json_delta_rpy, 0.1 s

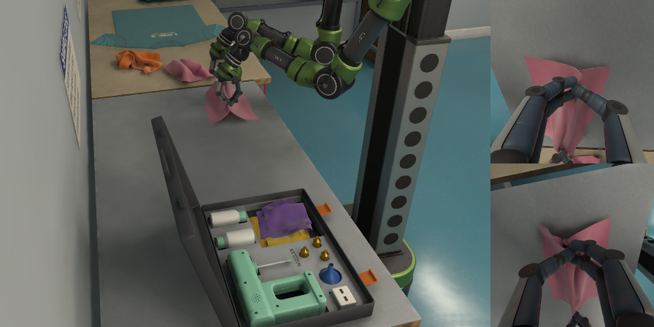R 459 -366 75, -2 0 -100, -100 1 2, 0, tips 0 -4 141, 12 6 144, -12 -1 145. L 466 -165 75, -2 0 -100, 100 -1 -2, 0, tips 0 7 142, 12 -1 145, -12 -1 144. Base. Camera 757 1422 884, -18 -81 -56, -98 21 0

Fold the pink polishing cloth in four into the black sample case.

{"right": {"position": {"x": 2.5, "y": 0.1, "z": 8.1}}, "left": {"position": {"x": 1.8, "y": 0.2, "z": 8.4}, "rotation": {"roll": 0.0, "pitch": 0.0, "yaw": 0.3}}}
